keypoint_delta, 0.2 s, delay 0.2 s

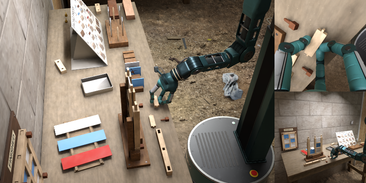R 82 1102 1074, -35 93 -6, 92 36 15, 13, tips 0 -31 158, 6 4 145, -6 4 146. Base. Camera 1926, -1 70 72, 100 2 0

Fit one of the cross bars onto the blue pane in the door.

R491422465516506504492496501t500507498i494497496m507496496 B500500500
